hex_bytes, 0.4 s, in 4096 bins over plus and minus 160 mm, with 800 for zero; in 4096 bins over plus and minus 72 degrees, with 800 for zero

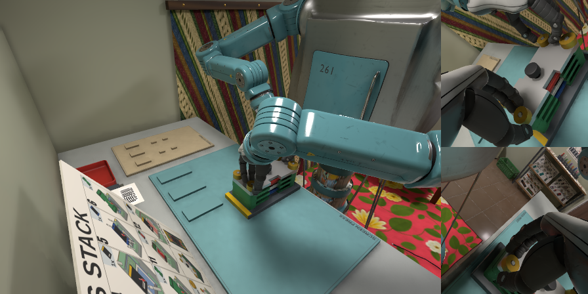R 162 347 540, 0 100 0, 68 0 -73, 31, tips 14 24 124, 24 69 125, 6 71 124. L 72 346 410, -1 100 0, 23 0 -97, 30, tips 15 -24 124, 24 -70 126, 6 -68 125. Base. Camera 443, 0 52 86, 100 0 0

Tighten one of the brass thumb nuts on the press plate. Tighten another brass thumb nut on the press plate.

7F78047A580080080086080679A80080085C80480F88680980A7FC7B17F580680E97480284F8008007B58008097927FC800800800
